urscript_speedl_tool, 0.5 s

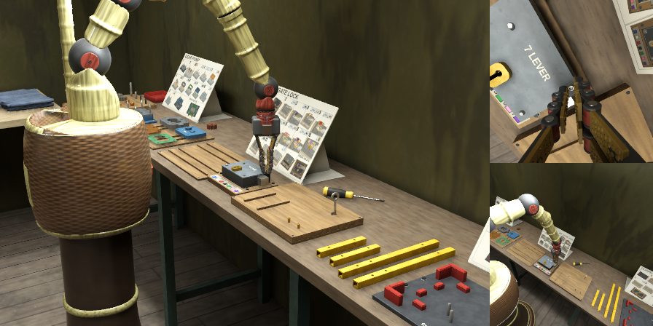R 66 730 2049, 0 100 0, 100 0 7, 7. Base. Camera 801, 0 33 94, 100 1 0

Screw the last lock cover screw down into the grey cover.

speedl(in_tool([0.003, -0.008, 0.000, 0.00, -0.01, 1.59]), a=5)
rq_move(221)
set_base([0.000, 0.000, 0.000])
